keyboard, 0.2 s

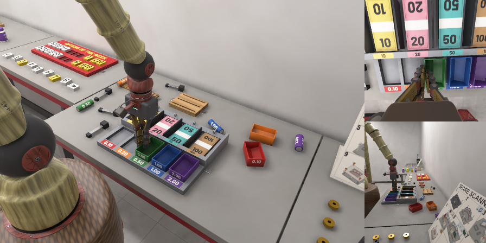R -102 595 672, 0 100 0, 82 0 -57, 2. Base. Camera 630, 2 60 80, 100 -4 0

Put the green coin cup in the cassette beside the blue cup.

> z10
